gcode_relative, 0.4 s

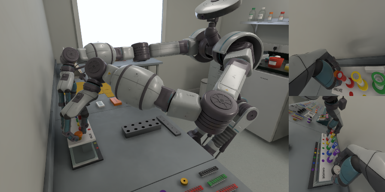R 944 194 149, 0 1 -100, 19 98 1, 34, tips 22 30 154, 34 85 155, 9 85 155. L 865 434 146, 0 1 -100, -65 -76 -1, 23, tips 22 -35 154, 34 -79 155, 9 -79 156. Base. Camera 704 1020 544, -15 -90 -40, -99 16 1

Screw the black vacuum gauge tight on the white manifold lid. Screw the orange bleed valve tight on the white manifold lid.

T1 G91 G1 X0.6 Y0.4 Z-0.1 A0.0 B0.0 C-4.7 S16.6
T1 M100 (thumb) 2.0 18.8 -6.2
T1 M100 (index) -1.0 -11.8 -3.0
T1 M100 (middle) -1.1 -7.8 -4.0
T2 G91 G1 X0.1 Y0.3 Z-0.3 A0.0 B0.0 C-4.5 S5.2
T2 M100 (thumb) 2.1 -18.7 -6.7
T2 M100 (index) -1.8 10.3 -3.4
T2 M100 (middle) -0.9 7.3 -4.5
